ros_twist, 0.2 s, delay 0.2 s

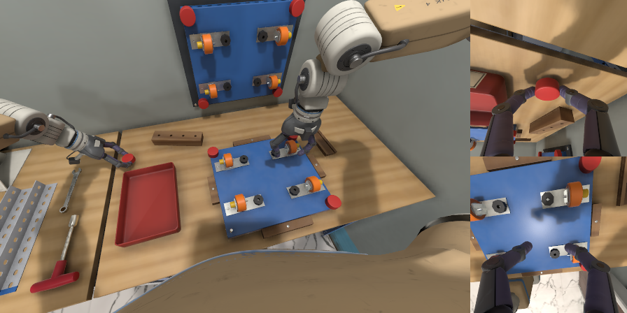R 348 -252 143, 0 0 -100, -17 -99 0, 54, tips 0 -35 146, 0 35 147. L 550 290 25, 15 -41 -90, 94 34 0, 33, tips 0 23 145, 0 -27 146. Base. Camera 92 -17 553, 56 -14 -81, -25 -97 0

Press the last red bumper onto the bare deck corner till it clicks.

right_twist: {linear: {x: 0.000, y: 0.000, z: 0.000}, angular: {x: 0.00, y: 0.00, z: 0.00}}
right_gripper: {position: 0.054}
right_thumb: {thumb_x: 0.000, thumb_y: 0.000, thumb_z: 0.000}
right_index: {index_x: 0.000, index_y: 0.000, index_z: 0.000}
left_twist: {linear: {x: -0.083, y: -0.072, z: 0.093}, angular: {x: 0.14, y: -0.02, z: -0.40}}
left_gripper: {position: 0.019}
left_thumb: {thumb_x: 0.000, thumb_y: -0.007, thumb_z: -0.005}
left_index: {index_x: 0.000, index_y: 0.008, index_z: -0.005}
cmd_vel: {linear: {x: 0.000, y: 0.000}, angular: {z: 0.00}}
